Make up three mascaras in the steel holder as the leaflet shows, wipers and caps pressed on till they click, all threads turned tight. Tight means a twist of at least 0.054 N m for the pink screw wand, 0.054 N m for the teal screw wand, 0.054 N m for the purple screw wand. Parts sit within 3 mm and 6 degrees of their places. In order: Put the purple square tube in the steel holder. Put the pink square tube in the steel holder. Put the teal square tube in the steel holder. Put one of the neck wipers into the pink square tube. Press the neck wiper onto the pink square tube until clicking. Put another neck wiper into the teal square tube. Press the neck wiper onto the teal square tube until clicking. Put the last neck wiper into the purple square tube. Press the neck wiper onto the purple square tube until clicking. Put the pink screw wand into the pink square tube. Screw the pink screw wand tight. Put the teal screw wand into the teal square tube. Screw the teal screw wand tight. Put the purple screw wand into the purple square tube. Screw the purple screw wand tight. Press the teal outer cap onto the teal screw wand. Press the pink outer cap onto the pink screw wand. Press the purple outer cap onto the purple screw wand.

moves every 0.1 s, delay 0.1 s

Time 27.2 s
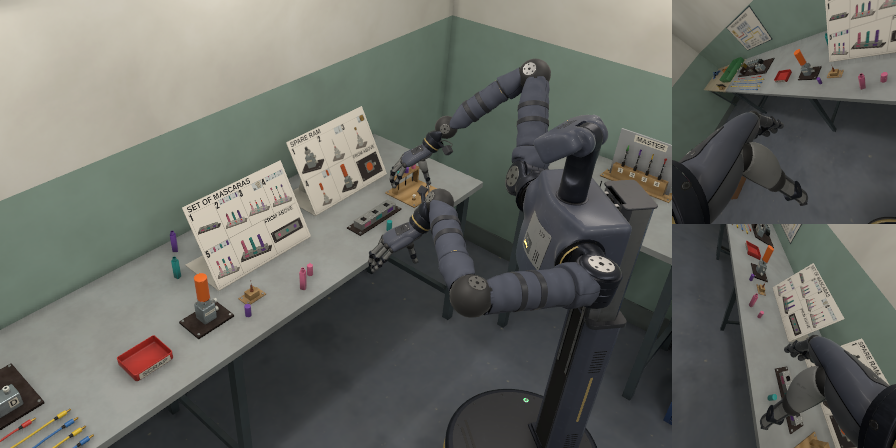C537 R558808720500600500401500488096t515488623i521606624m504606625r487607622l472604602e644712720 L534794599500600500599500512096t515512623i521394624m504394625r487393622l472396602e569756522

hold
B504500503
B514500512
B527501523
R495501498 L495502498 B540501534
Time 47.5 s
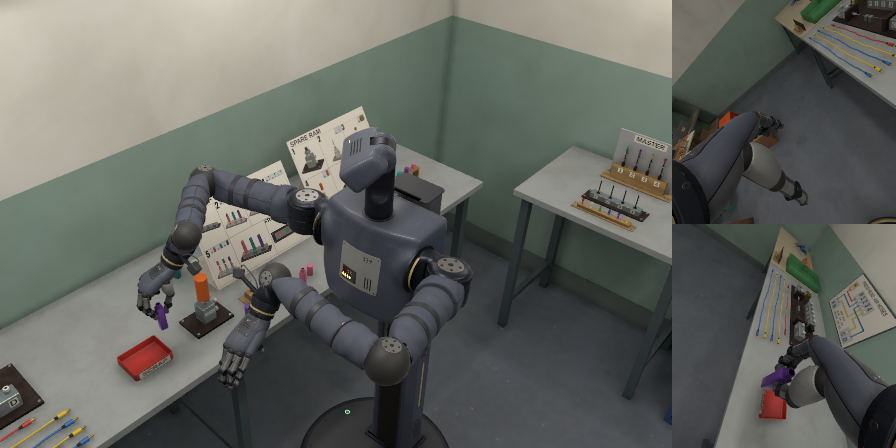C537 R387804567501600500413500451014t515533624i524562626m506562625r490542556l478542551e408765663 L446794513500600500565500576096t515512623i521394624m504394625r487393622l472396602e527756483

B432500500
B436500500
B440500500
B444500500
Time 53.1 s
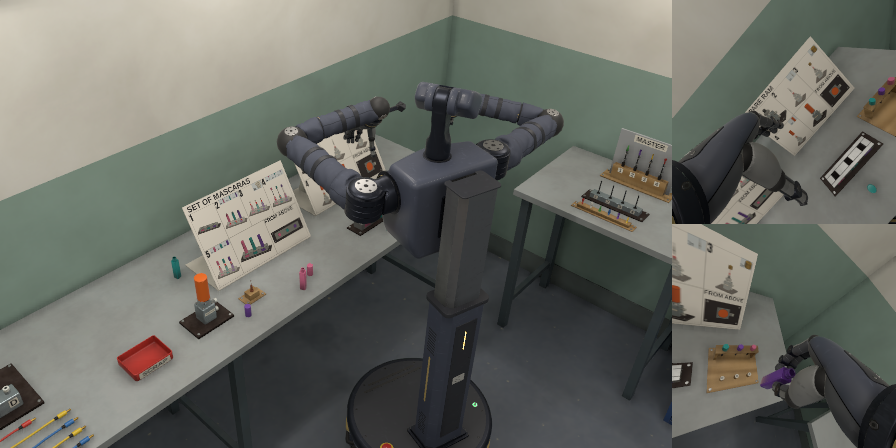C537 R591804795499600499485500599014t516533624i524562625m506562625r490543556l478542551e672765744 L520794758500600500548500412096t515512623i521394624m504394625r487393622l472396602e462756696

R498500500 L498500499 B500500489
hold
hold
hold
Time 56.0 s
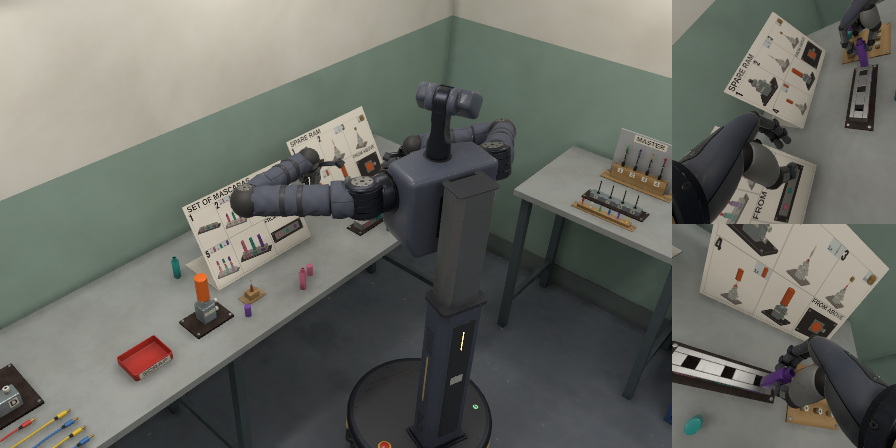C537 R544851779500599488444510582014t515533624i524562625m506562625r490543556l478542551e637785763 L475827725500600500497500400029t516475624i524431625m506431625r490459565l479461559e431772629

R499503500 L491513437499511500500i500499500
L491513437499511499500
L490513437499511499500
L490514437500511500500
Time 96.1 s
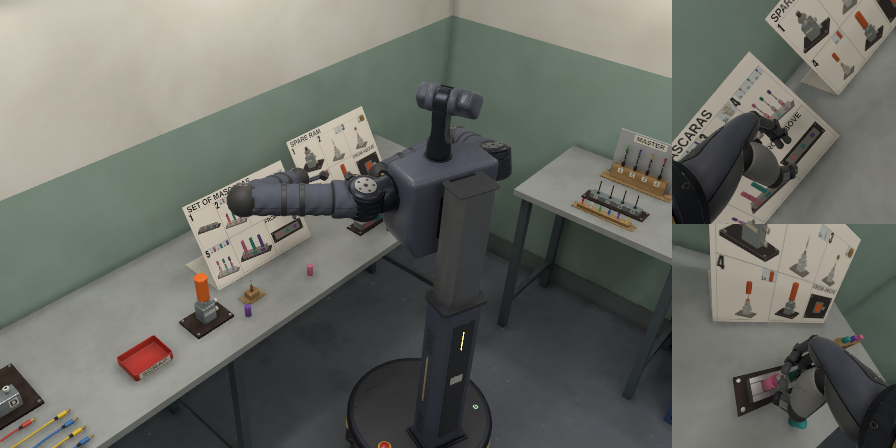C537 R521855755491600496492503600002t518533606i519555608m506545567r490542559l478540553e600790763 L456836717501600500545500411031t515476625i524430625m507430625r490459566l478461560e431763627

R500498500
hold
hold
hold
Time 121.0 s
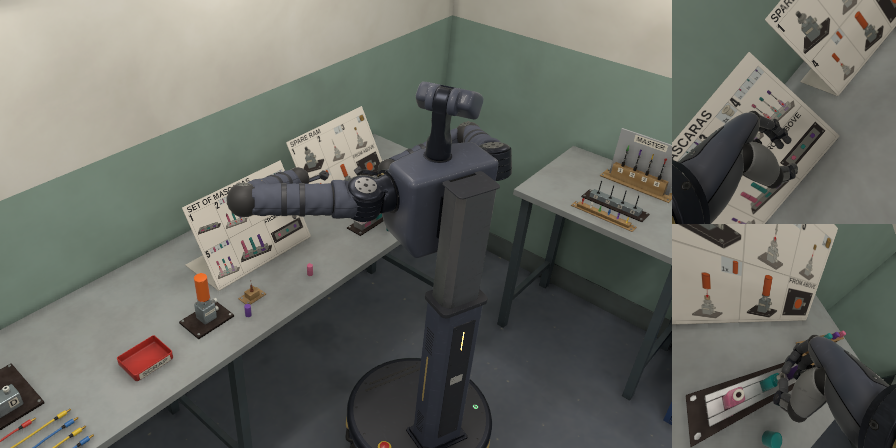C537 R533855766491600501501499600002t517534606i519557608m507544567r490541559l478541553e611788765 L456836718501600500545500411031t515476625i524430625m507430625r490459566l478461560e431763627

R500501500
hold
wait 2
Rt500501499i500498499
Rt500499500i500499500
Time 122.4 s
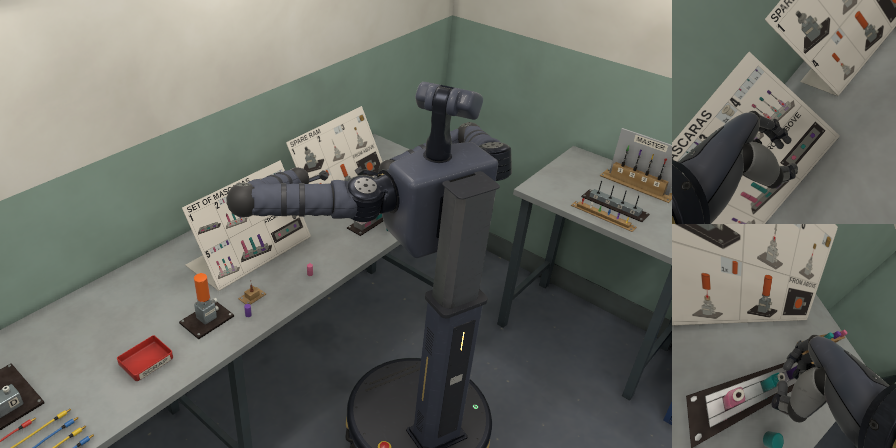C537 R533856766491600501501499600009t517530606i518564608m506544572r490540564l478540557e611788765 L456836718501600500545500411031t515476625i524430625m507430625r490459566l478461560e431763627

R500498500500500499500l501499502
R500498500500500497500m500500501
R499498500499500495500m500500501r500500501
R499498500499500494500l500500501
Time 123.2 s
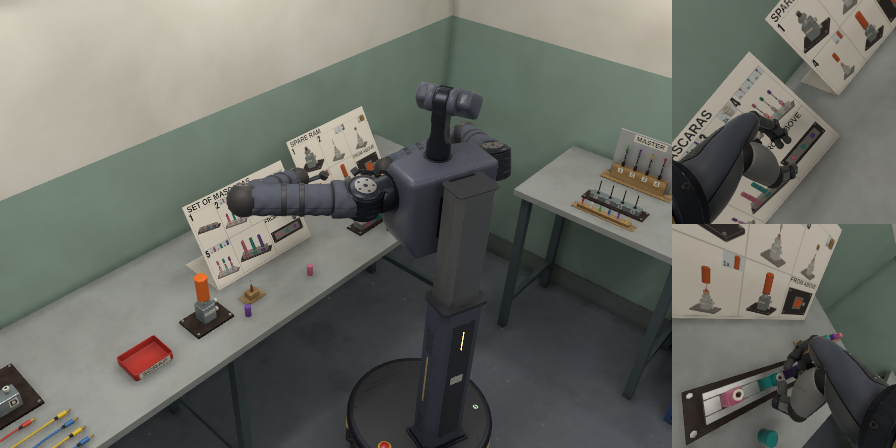C537 R533854766500600500501500600009t517530606i518564608m506543574r490540566l478539560e607787765 L456836718501600500545500411031t515476625i524430625m507430625r490459566l478461560e431763627

Rt500504500i500495500
Rt500505500
Ri501494499
Ri501494499
Ri501495500
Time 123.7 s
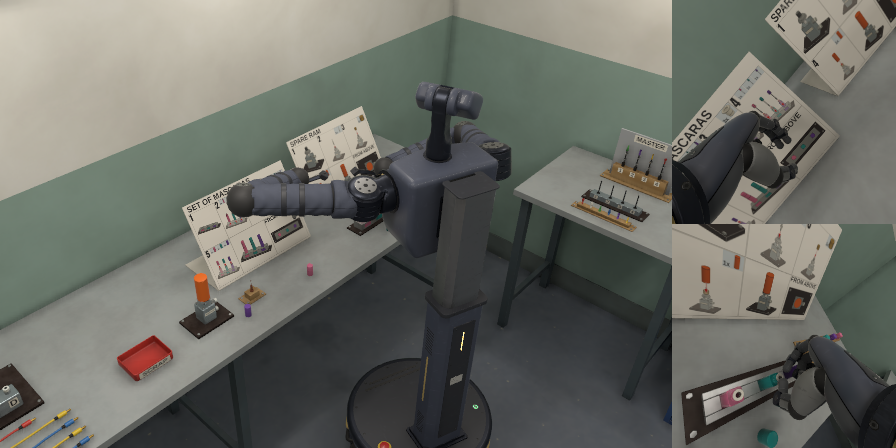C537 R533854766500600500501500600002t517535606i518559608m506543574r490540566l478539560e607787765 L456836718501600500545500411031t515476625i524430625m507430625r490459566l478461560e431763627

Rt500501500i500495500
Rt500502500i500495500
Rt500503500
R500501500t500504500
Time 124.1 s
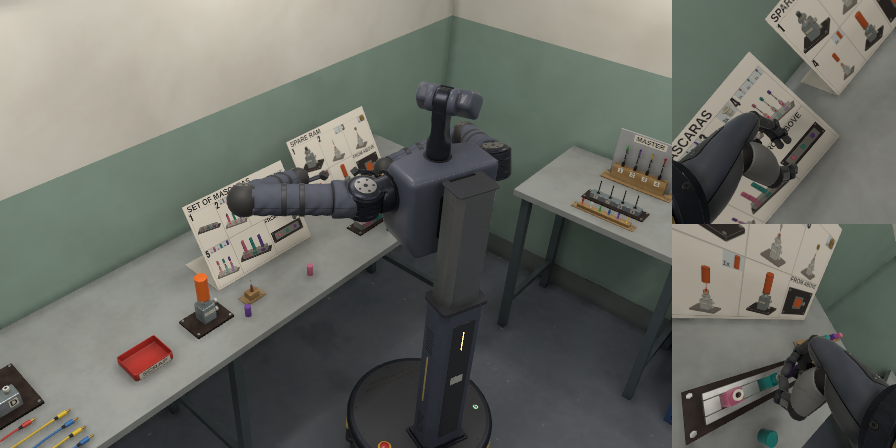C537 R533854766500600500501500600000t517536606i519553608m506543574r490540566l478539560e607787765 L456836718501600500545500411031t515476625i524430625m507430625r490459566l478461560e431763627

R500504500t500504500
R500507500t500504500
R500509500t500504500
R501510500t501502498i501497498r500500499
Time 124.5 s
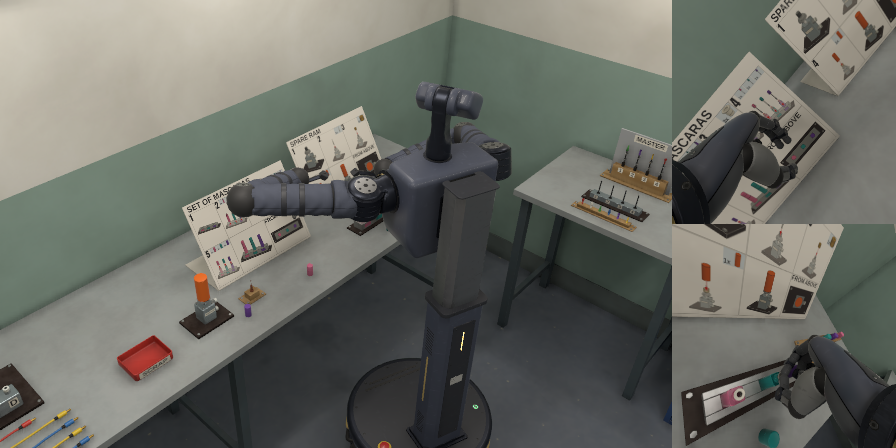C537 R532856766500600501501500600000t517540607i519552608m506543574r490540566l478539560e607788765 L456836717501600500545500411031t515476625i524430625m507430625r490459566l478461560e431763627

Rt501504497i501494497m500500497r500500497l501500498
Rt502506496i502492496
Ri501493497m500500497r500500497l501500497
Rm500500497r500500497l501500497
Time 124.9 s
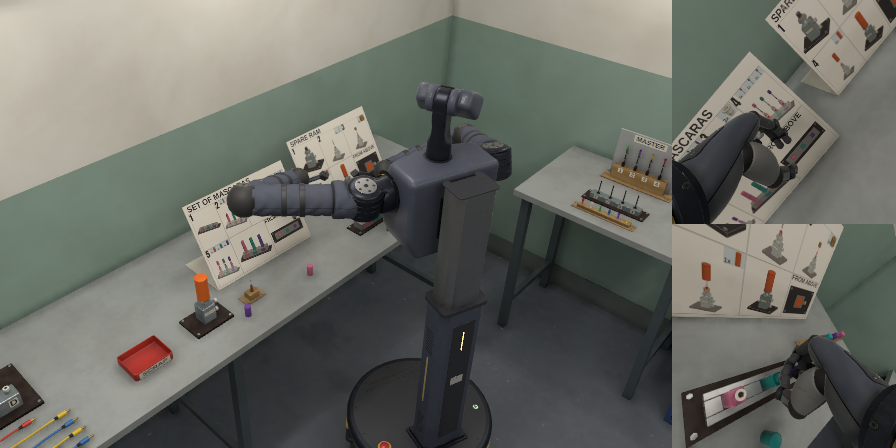C537 R532857766499600501501499600000t517540605i520550606m506544571r490540564l479539558e607789765 L456836717501600500545500411031t515476625i524430625m507430625r490459566l478461560e431763627

Rm500500497
Rm500500497r500500497l500500498
Rm500500497r500500497l500500498
R501508500m500500497l500500498
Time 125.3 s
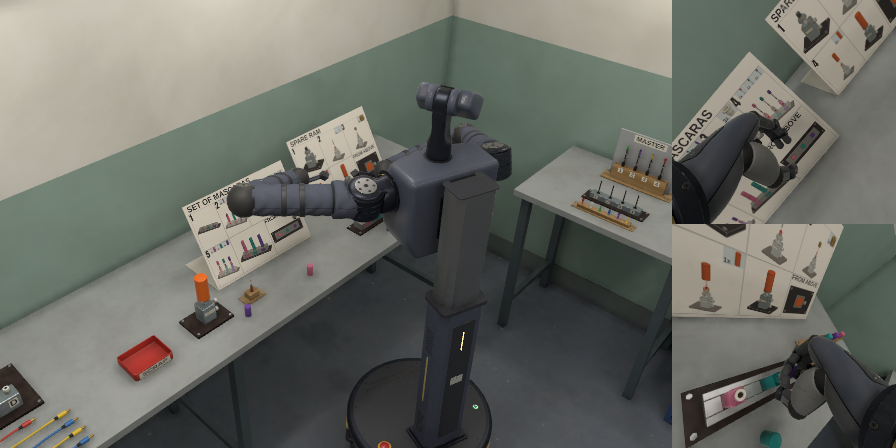C537 R532857766499600501501499600000t517540605i520550606m506544568r490540561l479539555e607789765 L457836717501600500545500411031t515476625i524430625m507430625r490459566l478461560e431763627

Rm500500497r500501497l500501498
Rm500500497l500501498
hold
Rm500501498r500501499l500501499
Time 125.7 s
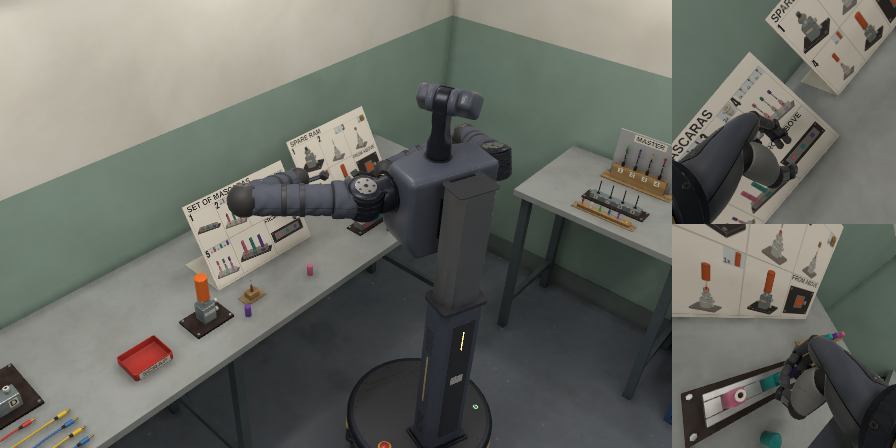C537 R532857766499600501501499600000t517540605i520550606m506544564r490541557l478540552e607789765 L457836717501600500545500411031t515476625i524430625m507430625r490459566l478461560e431763627

R500499501t501507498i501494498
R502488502t501503499i500499499m500500502r500500501l500500501
R506476505t500495501i499508501m500500504r500500504l501498503
R519468514499501500500t500490502i498514501m500499509r500499508l500499504
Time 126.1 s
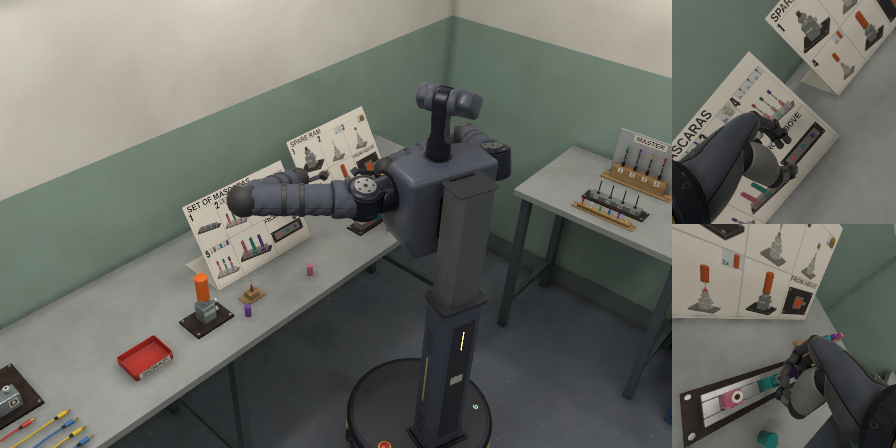C537 R533852767500600500501500600000t518540605i519552606m507544565r490541558l478540553e609786766 L456836718501600500545500411031t515476625i524430625m507430625r490459566l478461560e431763627

R533467525t500489502i498513501l500499504e539476504
R544473536498501500500t500492502e551474501
R549483541498502500500t500497499m500500502r500500502e554479496
R551491542t500499499m500500502l501500502
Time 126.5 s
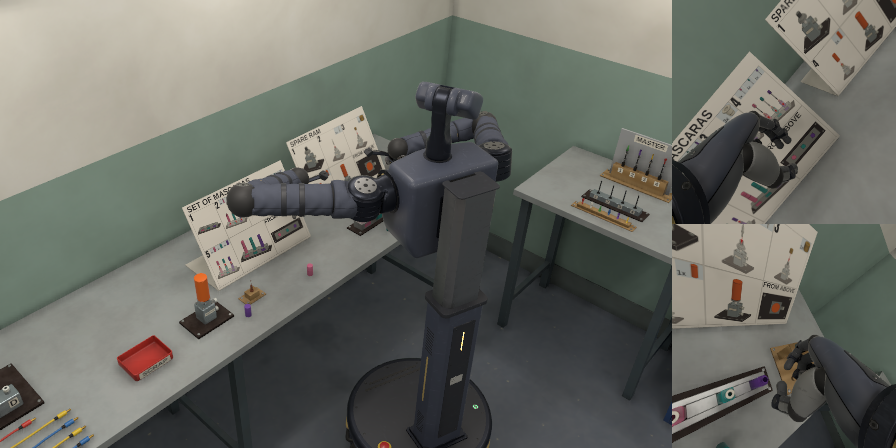C537 R550841781500600498503502600010t517529607i518565607m506543572r490540565l478539557e629777766 L456836717501600500545500411031t515476625i524430625m507430625r490459566l478461560e431763627

R551497542499501499500
R550504542499502499500
R550513541499502500500l500500502e537498485
R547525537499502500500e527503487
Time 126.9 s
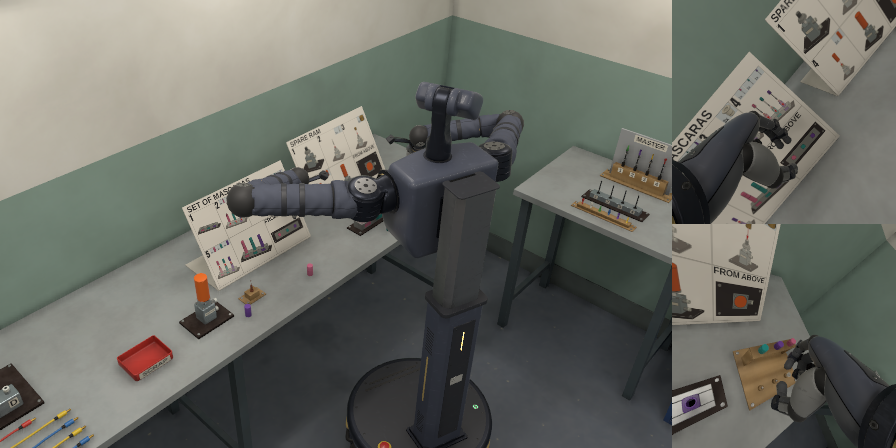C537 R569841797501600496505504600010t517529606i517565608m507543574r490540566l479539558e644775762 L456836717501600500545500411031t515476625i524430625m507430625r490459566l478461560e431763627

R542535534l500500501e520507489
R534543527499501500500e510512493
R526544521e502513497
R516540513500501500500
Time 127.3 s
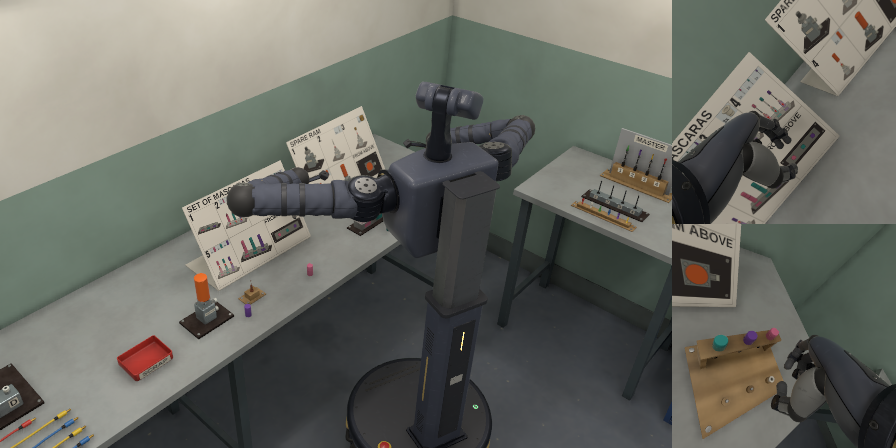C537 R586859811500600494507506600011t517529606i517565608m507543574r490540566l479539560e653779757 L456836718501600500545500411031t515476625i524430625m507430625r490459566l478461560e431763627

R509531506
R503517502
R501506500
hold
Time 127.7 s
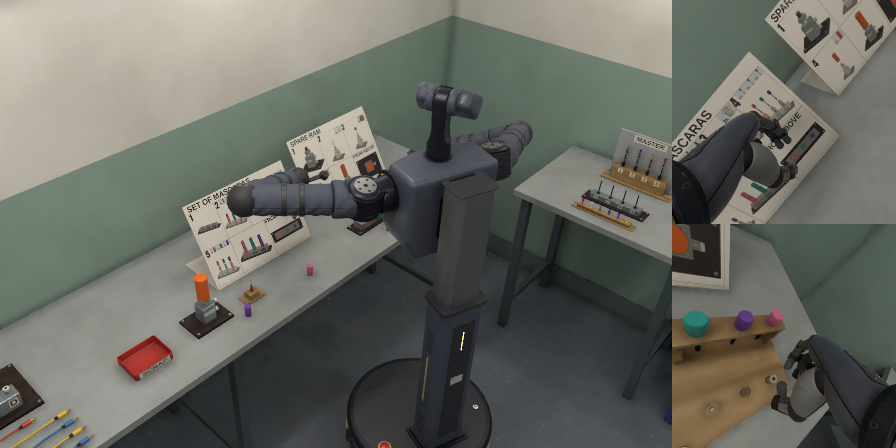C537 R589867813500600494508506600011t517529606i517565608m507543574r490540566l479539560e652782757 L456836718501600500545500411031t515476625i524430625m507430625r490459566l478461560e431763627

hold
R499502500
R498506500501500500500
R498511500
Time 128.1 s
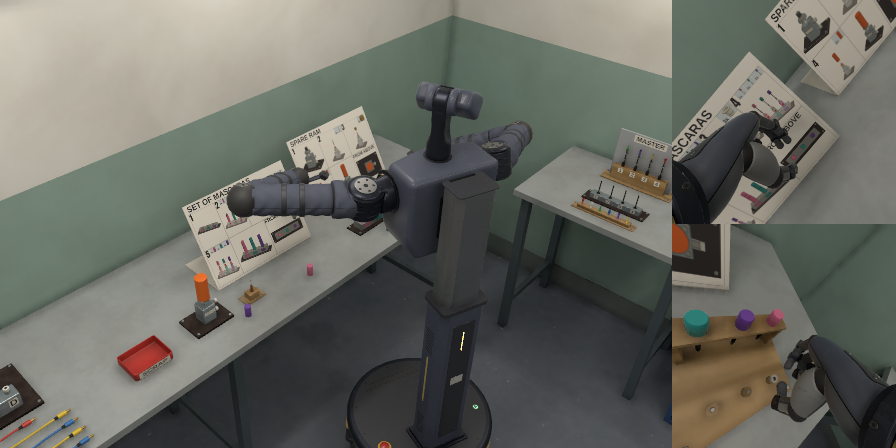C537 R588869813500600495508505600011t517529606i517565608m507543574r490540566l479539560e651783757 L456836718501600500545500411031t515476625i524430625m507430625r490459566l478461560e431763627

R499515500
R500512500
R500506500
hold
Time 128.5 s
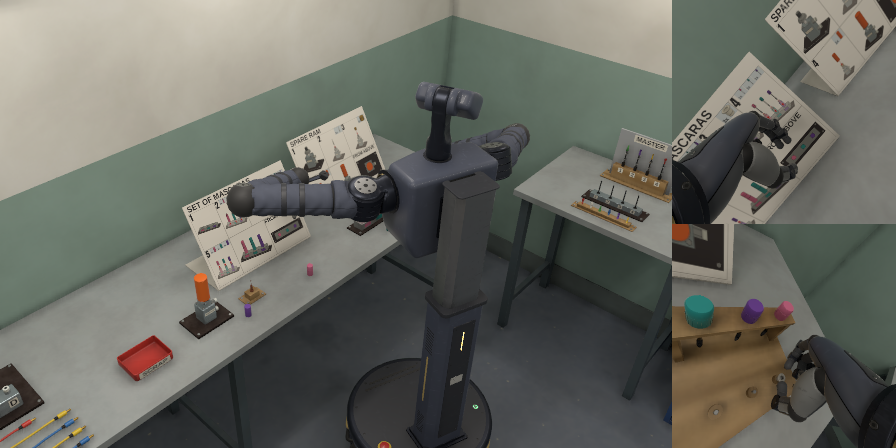C537 R588873813500600495508505600011t517529606i517565608m507543574r490540566l479539560e650785758 L456836718501600500545500411031t515476625i524430625m507430625r490459566l478461560e431763627

hold
hold
Rt500505500i501495500
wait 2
Ri500495500
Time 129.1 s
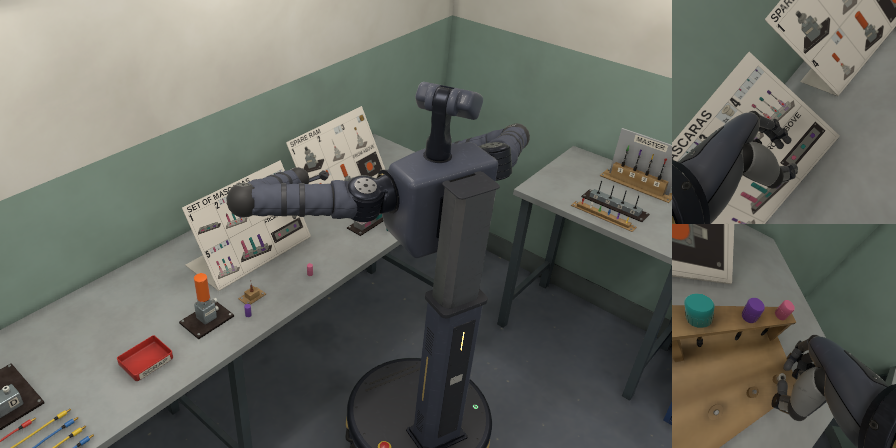C537 R588873813500600495508505600005t517533606i518561608m507543574r490540566l479539560e650785758 L456836718501600500545500411031t515476625i524430625m507430625r490459566l478461560e431763627

Rt500501500i500495500
Rt500496500
Ri501495500
Rt500500499i500499500
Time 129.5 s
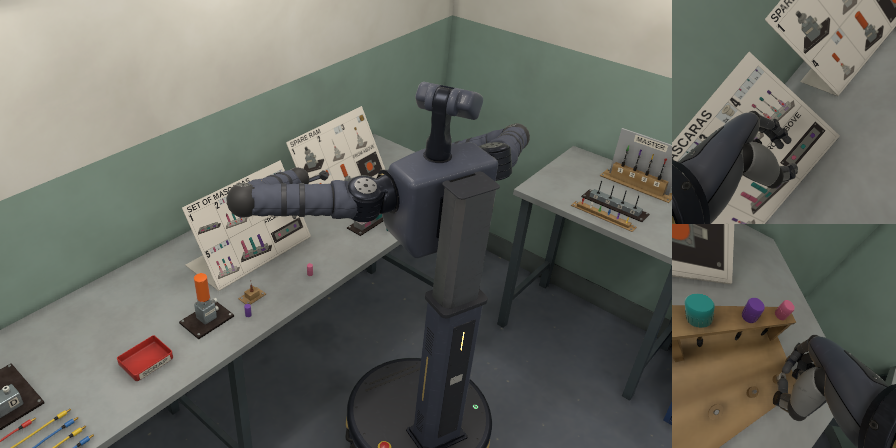C537 R588873813500600495508505600002t517533606i518557608m507543574r490540566l479539560e650785758 L456836718501600500545500411031t515476625i524430625m507430625r490459566l478461560e431763627

Rt500505499i500498499m500500498r500500498l500500498
Rm500500497r500500497
Rm500500497l501500497
Ri501497498m500500497r500500497
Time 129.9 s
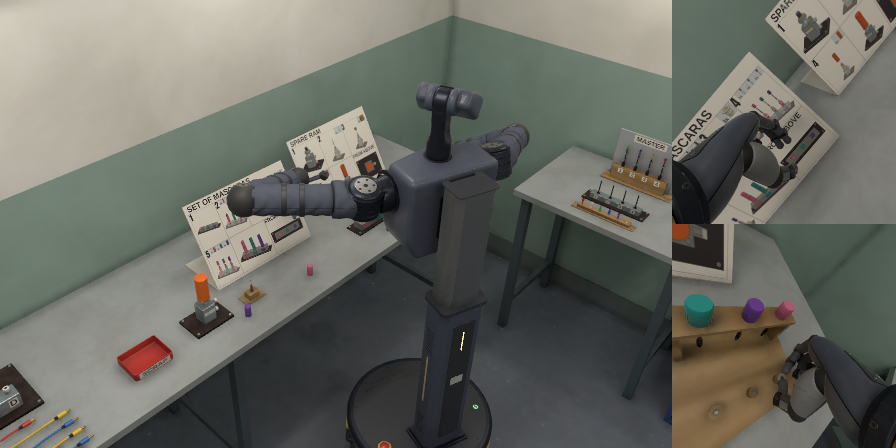C537 R588873813500600495508505600002t517533606i519556608m507543572r490540564l479539558e650785758 L456836718501600500545500411031t515476625i524430625m507430625r490459566l478461560e431763627

R500499500m500500497r500500497l501501498
R500496500m500500497l500500498
R500487500
R498475499500500499500m500501498r499501498l500501498
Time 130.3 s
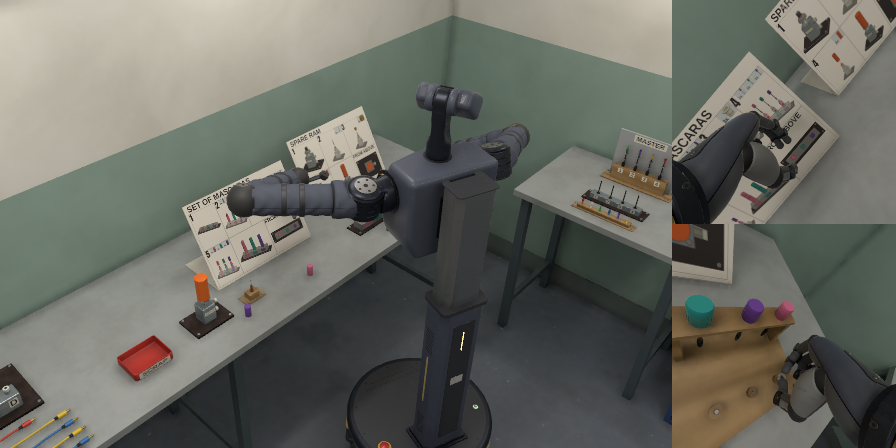C537 R588872813500600495508505600001t517533607i519556608m507543568r491540561l479539555e650784757 L456836718501600500545500411031t515476625i524430625m507430625r490459566l478461560e431763627

R493466495500500497500
R485460489500500494500e495483506
R478461484499500493500e488483509
R472464480499500493500e481487511
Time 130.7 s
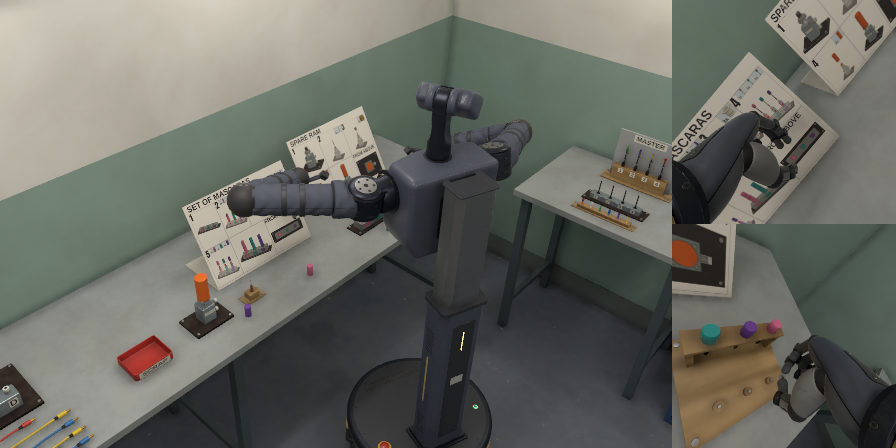C537 R585859811505600496508504600002t517533607i519556607m507544567r490541559l479541554e651780758 L457836718501600500545500411031t515476625i524430625m507430625r490459566l478461560e431763627

R467471476499500493500e475492512
R463480472499500493500e466494514
R460489470499499493500
R459496469499499493500
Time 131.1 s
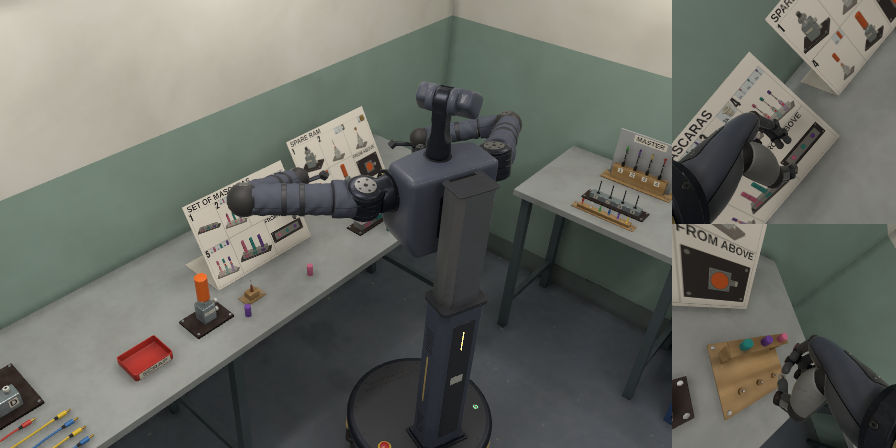C537 R573847801514599495508504600002t517533607i519556607m507544567r490541559l479541554e640776763 L456836718501600500545500411031t515476625i524430625m507430625r490459566l478461560e431762627

R458499470499500493500t501503498i500498500r500501500
R459500470499500493500
R460502470499500494500e450503504
R463507472499500494500
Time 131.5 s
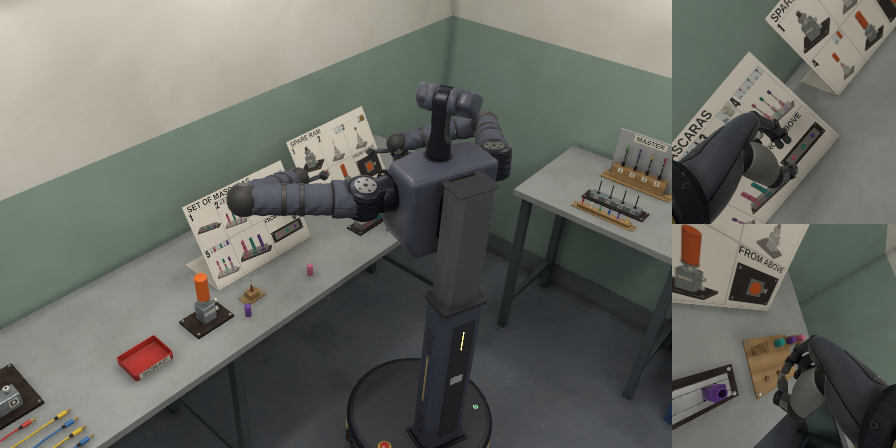C537 R554846786525597494508504600002t518534607i519556608m507544567r490542559l479541554e615778767 L456836718501600500545500411031t515476625i524430625m507430625r490459566l478461560e431763627

R472513479499500495500
R484520488499500497500
R494518495
R499509498500499500500
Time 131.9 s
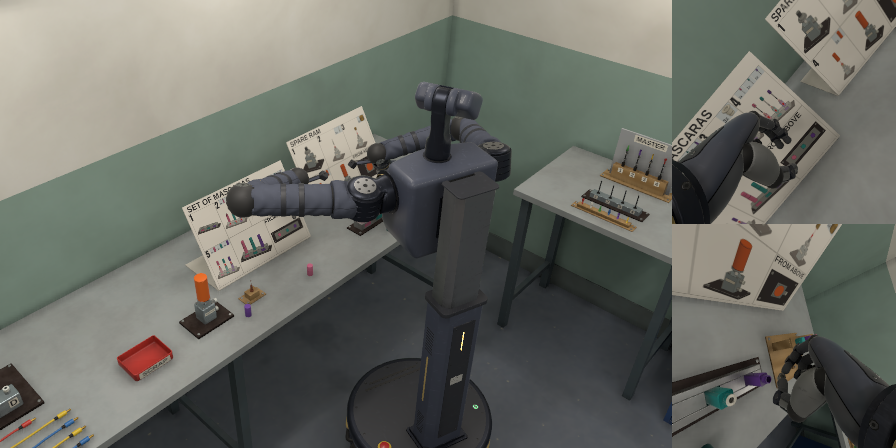C537 R544852778532595493509505600002t518534606i519557609m507544567r490542559l479541554e604783766 L456836717501600500545500411031t515476625i524430625m507430625r490459566l478461560e431763627

hold
R500500500
hold
R500500500501501502500
